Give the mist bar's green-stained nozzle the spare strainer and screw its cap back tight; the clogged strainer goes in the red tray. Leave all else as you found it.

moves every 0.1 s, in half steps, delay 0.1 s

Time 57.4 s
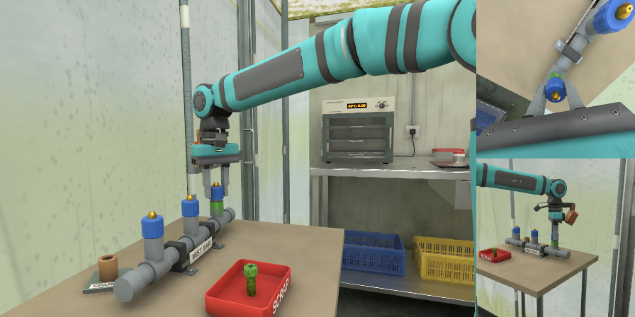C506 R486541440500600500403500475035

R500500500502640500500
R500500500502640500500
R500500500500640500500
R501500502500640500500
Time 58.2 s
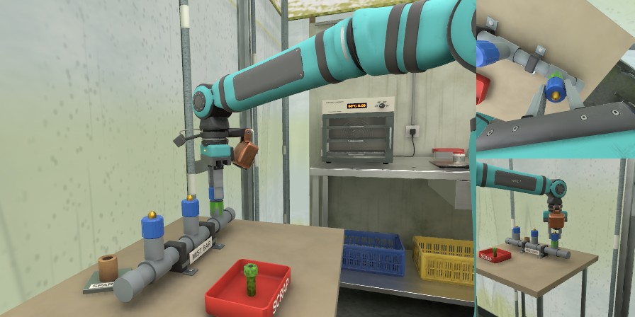C506 R485541440500600500486500599035

R502500500500632500500
R502500500500594500500
hold
hold
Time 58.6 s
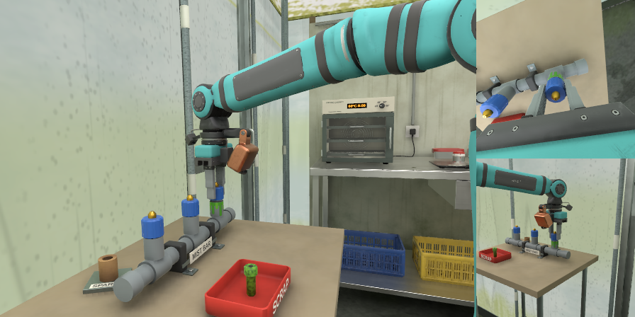C506 R485541440500600500553500585035

hold
R502500499
R502500499500500500511
R502500499500498500500
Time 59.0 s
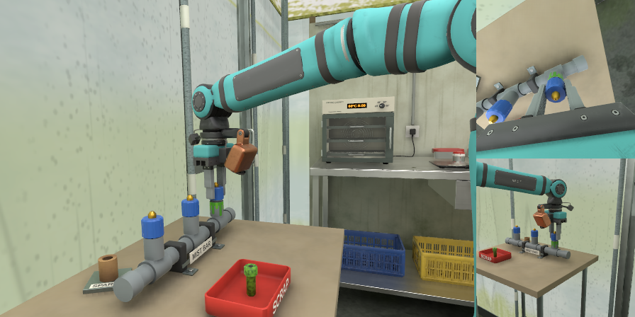C506 R485541440500600500555500584041

R502500499500488500500
R501498497500448500500
R501496497500406500500
R501496497500374500500
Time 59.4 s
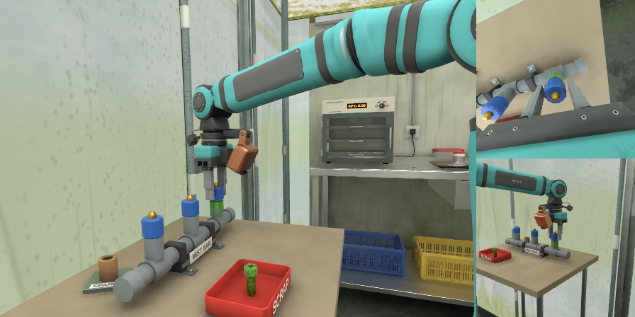C506 R485542440500600500532500595046

R501496497500366500500
R502498498502362500500
R502498498502362500500
R501498498502362501500
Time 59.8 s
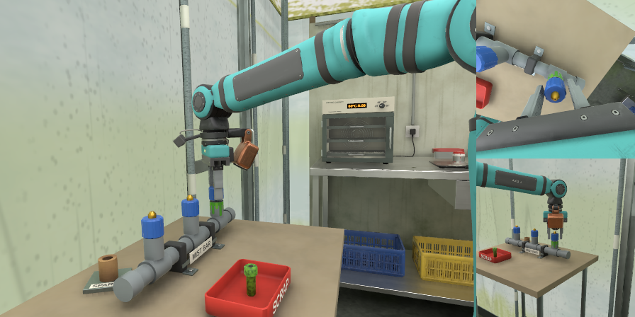C506 R485542440500600500452500588046

R501496498500362500500
R501496498500362500500
R502496499500362500500
R502498499500364500500
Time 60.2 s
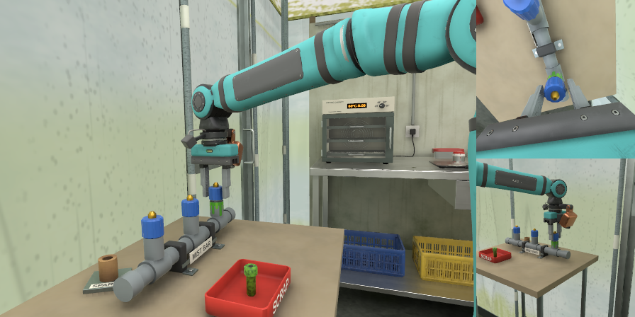C506 R485541440500600500403500524046

R501498498502364500500
R502498498502362500500
R501496496500362500500
R501496498500362500500
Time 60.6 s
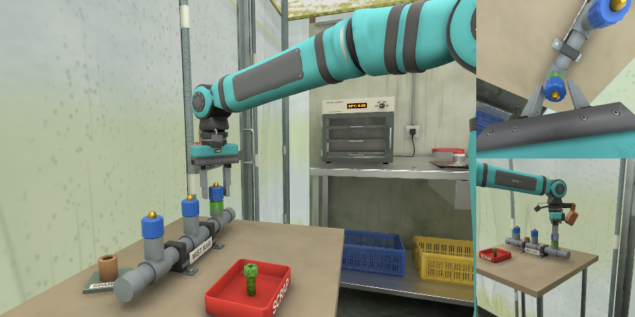C506 R485541440500600500417500445046

R501496498500362500500
R501498499500362500500
R502498499500362500500
R502498499500364500500
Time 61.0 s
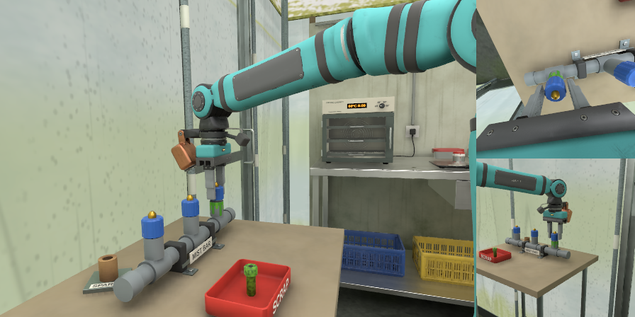C506 R485541440500600501485501401046

R502496498500364500500
R502496498500364500500
R501496498500370500500
R501498498500408500500
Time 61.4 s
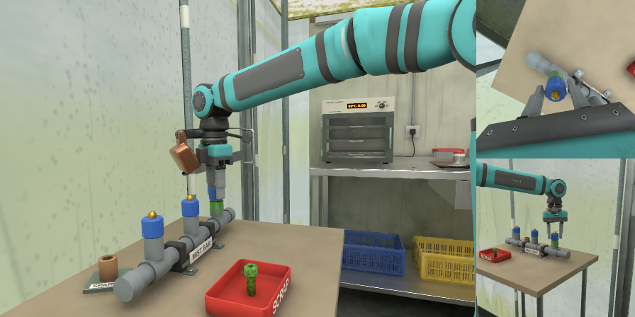C506 R485541440500600501562501421046

R501498498500452500500
hold
R502498499500498500460
R502498499500502500460
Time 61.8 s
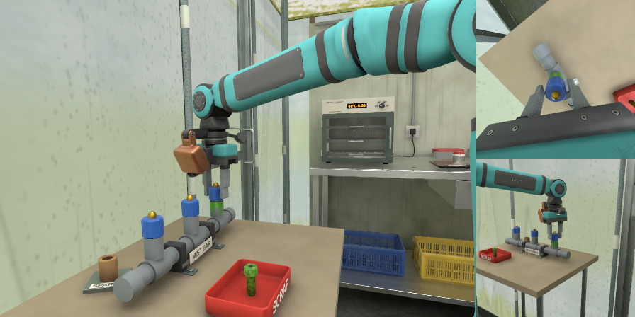C506 R485541440500600501577501436044

R502498499500502500460
R500498500500500500490
R499498498500508500490
R499498498500546500490
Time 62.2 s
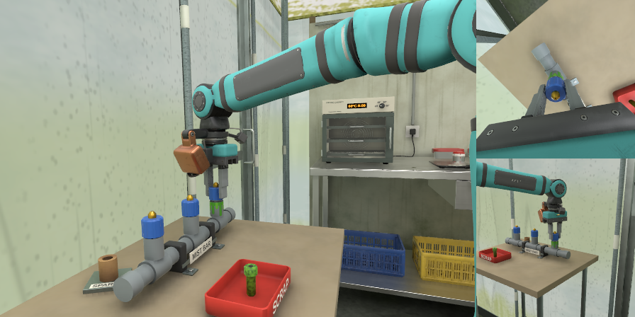C506 R486541440500600500576500435035

R499498498500592500500
R500498500500626500500
R500498500500638500500
R500498500500640500500
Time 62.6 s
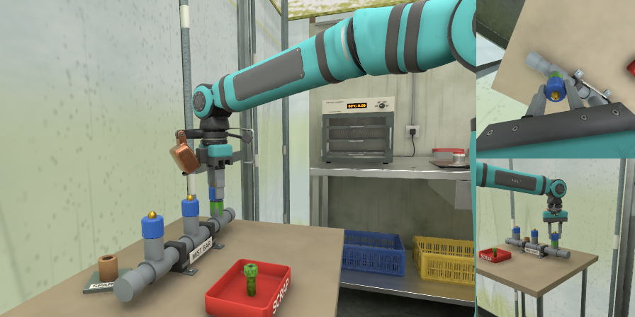C506 R486541440500600500524500403035

R500498500500640502500
R500498500500640502500
R500498500500640502500
R500498500501640502500
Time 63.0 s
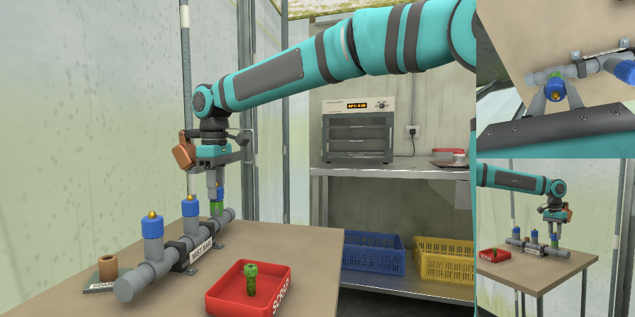C506 R486541440500600500444500417035

R500498500501640502500
R500498500501640501500
R500498500502640501500
R500498500501640503500
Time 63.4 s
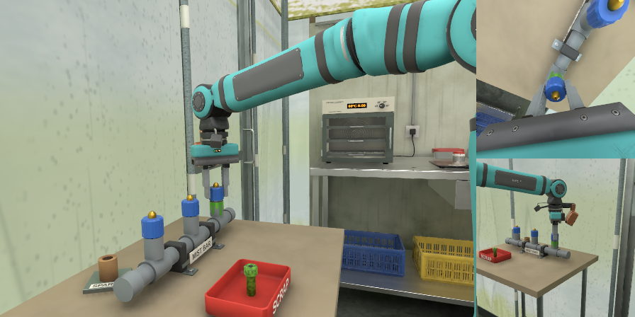C506 R486541440500600500401500486035

R500496500502640502500
R500496500500640502500
R500496500501640502500
R500496500501640502500
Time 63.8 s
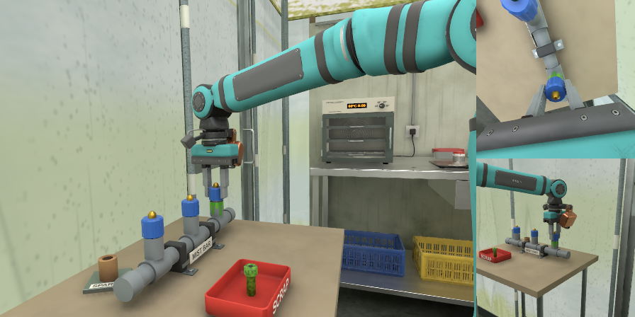C506 R486542440500600500423500564035

R500496500501640502500
R500496500502642501500
R500496500502642501500
R500496500502640501500
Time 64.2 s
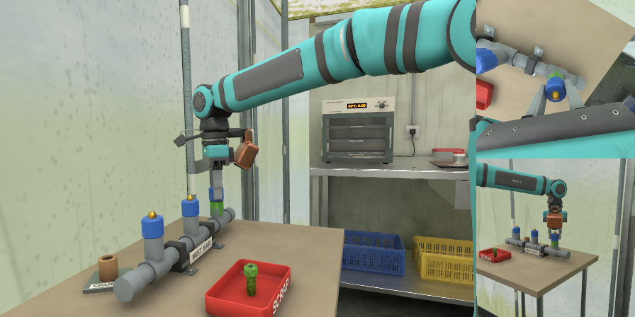C506 R485542440500600500496500600035

R500496500502632500500
R500496500502594500500
hold
hold
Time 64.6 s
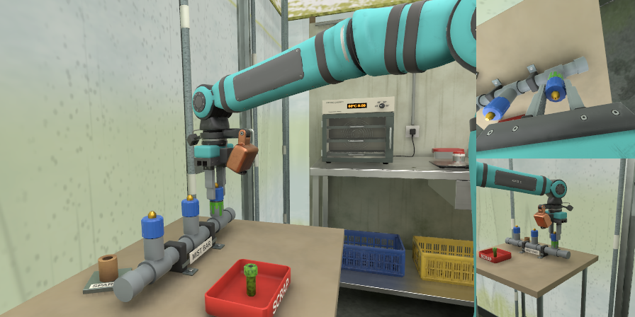C506 R485542440500600500554500584035

hold
hold
R500496500502498499511
R500496500502488499500
R502496499502450499500
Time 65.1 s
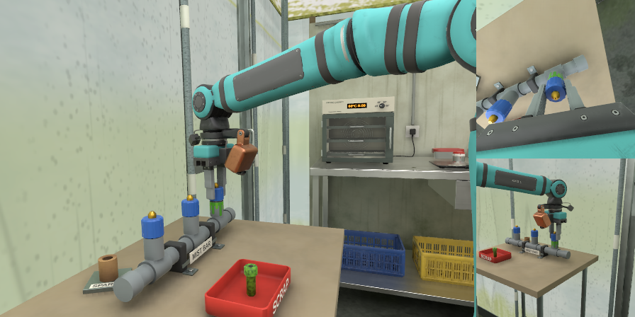C506 R485541440500600500554500584046

R502498496500406500500
R503498496500374500500
R501498497500364500500
R500498500500364500500
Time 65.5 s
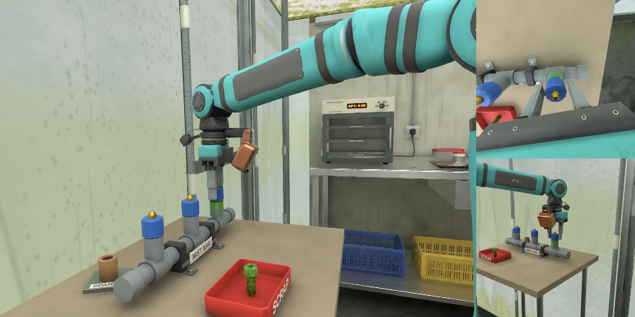C506 R485541440500600500502500600046

R500498498500364500500
R501498498500362500500
R502498496502362501500
R501496498502362501500
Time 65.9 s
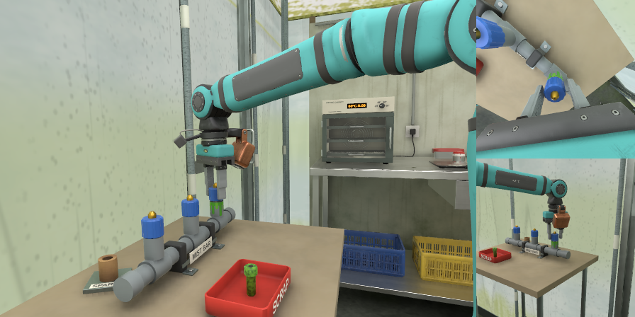C506 R485542440500600500428500569046

R502498499501362502500
R502498499500362500500
R501498498500362500500
R502496498500362500500
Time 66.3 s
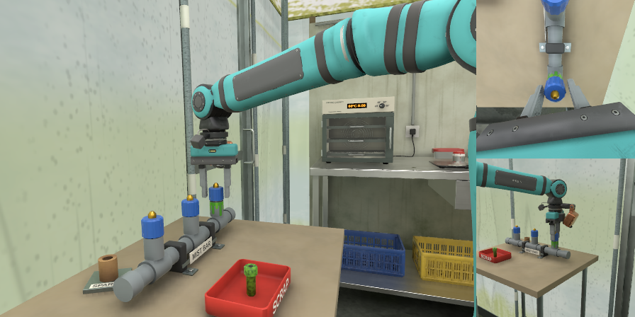C506 R485542440500600500400500493046

R500496498500362500500
R501498498500364500500
R501498498500364500500
R501498499500364500500
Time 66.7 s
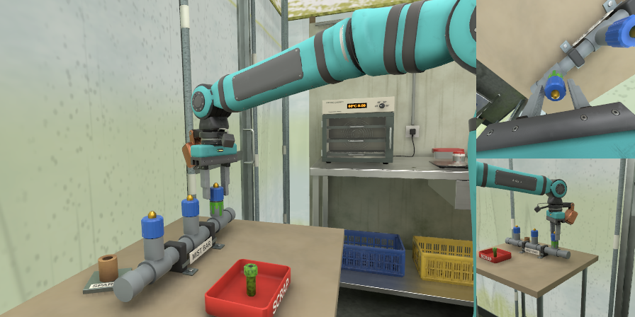C506 R485541440500600500437500422046

R502498499500362500500
R502498499500362500500
R502498498500362500500
R502498498500362500500
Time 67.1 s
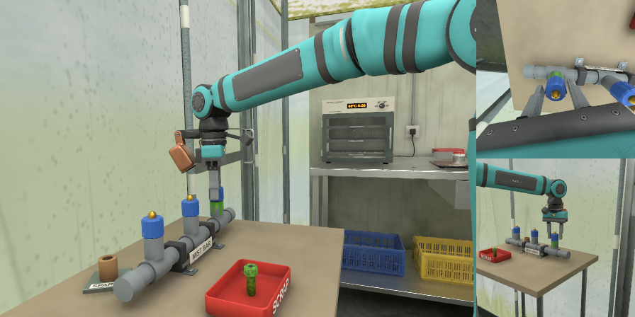C506 R485542440500600500515500401046

R501498498500370500500
R501498498500408500500
hold
hold
